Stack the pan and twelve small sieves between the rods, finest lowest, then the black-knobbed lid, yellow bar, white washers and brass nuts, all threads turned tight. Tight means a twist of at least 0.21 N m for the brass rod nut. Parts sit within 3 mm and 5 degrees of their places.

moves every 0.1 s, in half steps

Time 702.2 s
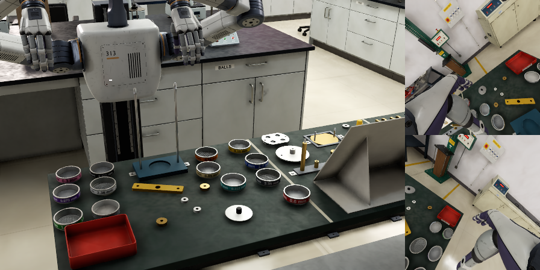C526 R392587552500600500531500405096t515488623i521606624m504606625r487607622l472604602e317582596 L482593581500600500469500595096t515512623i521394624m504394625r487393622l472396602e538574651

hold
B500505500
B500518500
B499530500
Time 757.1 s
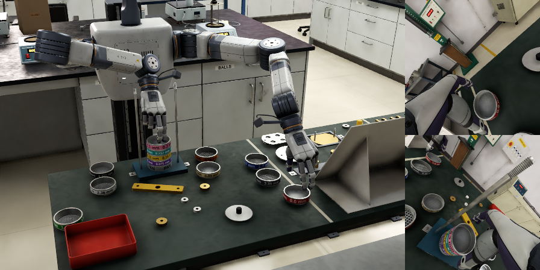C526 R459660597492600497533500406095t515492624i523602626m506603626r490540565l478539558e387585580 L568680549508600503468500595096t515509624i524399626m506398625r490460566l479461560e560614652

R500366500e463426531
R498362499499498502500l500500501
R486378493500492500500
R469402485500484500500
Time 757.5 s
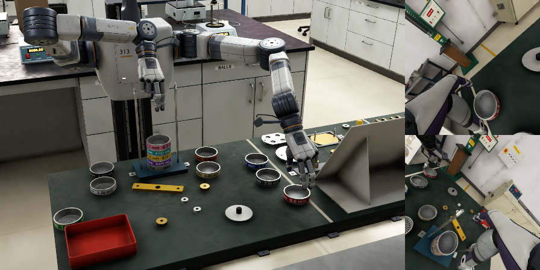C526 R458633597492600497535500406095t515492624i523602626m506603626r490540566l478539559e378572586 L569679550508600503468500595096t515509624i524399626m506398625r490460566l479461560e560614652

R445440471500470500500
R425476461500458500500
R409512453500450500500e345570511
R401538452500444500500e337590527
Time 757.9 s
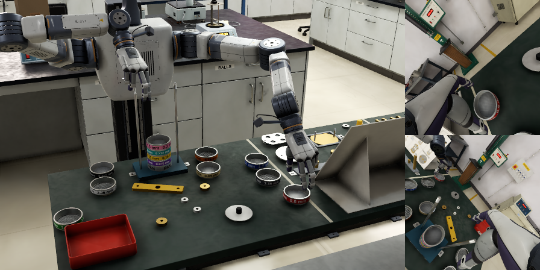C526 R443626589493600495560500420095t515492624i523602626m506603626r490540566l478539559e351579588 L568680549508600503468500595096t515509624i524399626m506398625r490460566l479461560e560614653

R401558461500440500500
R406572474499438502500
R415588492499440502500
R425600508500442500500
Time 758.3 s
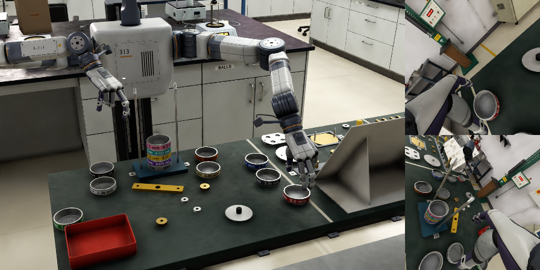C526 R424641584496600492588500453095t515492624i523602626m506603626r490540566l478539559e322600599 L568679549508600503468500595096t515509624i524399626m506398625r490460566l479461560e560614653

R438610523500444500500
R449616531500448500500
R461618530500458500500
R468616524498468499500
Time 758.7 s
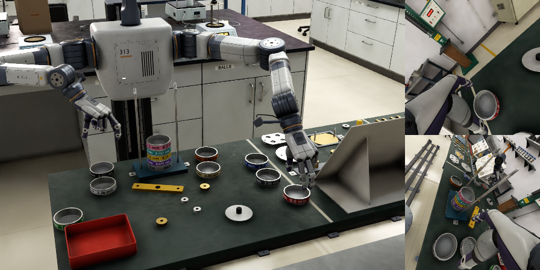C526 R413664589499600492599500488095t515492624i523602626m506603626r490540566l478539559e309613612 L568679549508600503468500595096t515509624i524399626m506398625r490460566l479461560e560614653

R480594514497480501500
R490566506499490502500e500508500 Le502500501
R499534502
hold
